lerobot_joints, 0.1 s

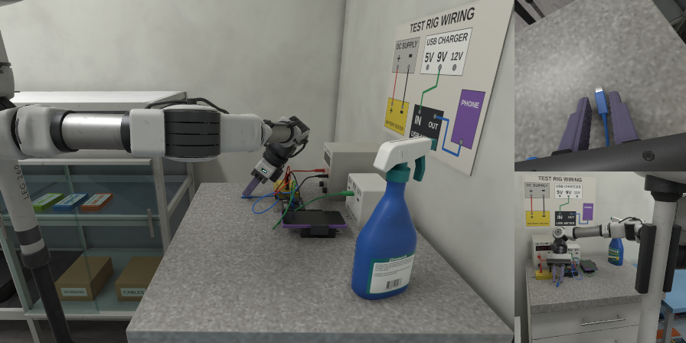R joints 4 90 -101 69 128 -89 74, 662 340 27, -56 12 -82, 22 97 -1, 22. Torso joints 664. Base. Camera 737 -463 373, -6 94 -34, 100 6 0
{"j1.pos": 4.2, "j2.pos": 90.3, "j3.pos": -101.0, "j4.pos": 69.1, "j5.pos": 128.3, "j6.pos": -89.2, "j7.pos": 74.0, "grip.pos": 20, "t1.pos": 664.4, "forward.pos": 0.0, "left.pos": 0.0, "turn_left.pos": 0.0}

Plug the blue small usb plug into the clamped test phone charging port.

{"j1.pos": 4.3, "j2.pos": 89.2, "j3.pos": -101.3, "j4.pos": 69.6, "j5.pos": 127.2, "j6.pos": -88.1, "j7.pos": 73.8, "grip.pos": 20, "t1.pos": 664.4, "forward.pos": 0.1, "left.pos": 0.0, "turn_left.pos": 0.0}
